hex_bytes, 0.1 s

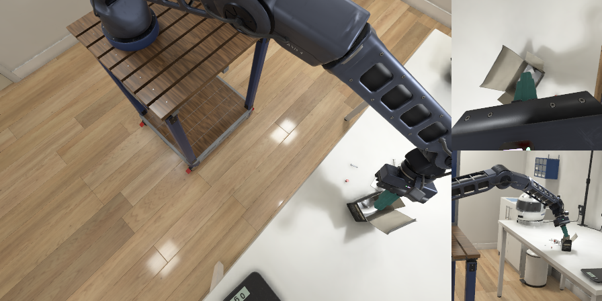R 444 615 44, -15 86 -49, -91 8 41, 0. Camera 719, 1 95 31, 100 -1 0

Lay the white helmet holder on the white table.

7F17E17E582F74D6F5D16
